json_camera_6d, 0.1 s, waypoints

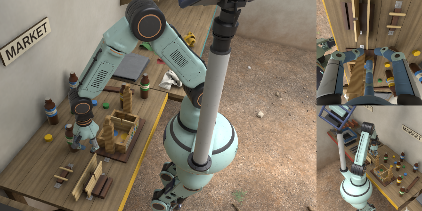R -280 163 1054, -7 71 70, -73 -52 45, 29, tips 0 -23 146, 19 11 147, -19 12 146. Base. Camera 1041, 8 -72 -69
{"arm": {"position": [-0.280, 0.163, 1.054], "rotation": [-0.683, 0.479, -0.552, -0.727, -0.517, 0.451], "gripper": 0.029, "thumb": [0.000, -0.023, 0.146], "index": [0.019, 0.011, 0.147], "middle": [-0.019, 0.012, 0.146]}, "base": [0.000, 0.000, 0.000]}

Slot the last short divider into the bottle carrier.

{"arm": {"position": [-0.274, 0.183, 1.041], "rotation": [-0.617, 0.518, -0.593, -0.784, -0.473, 0.403], "gripper": 0.030, "thumb": [0.000, -0.023, 0.146], "index": [0.019, 0.011, 0.147], "middle": [-0.019, 0.011, 0.147]}, "base": [0.000, 0.000, 0.000]}
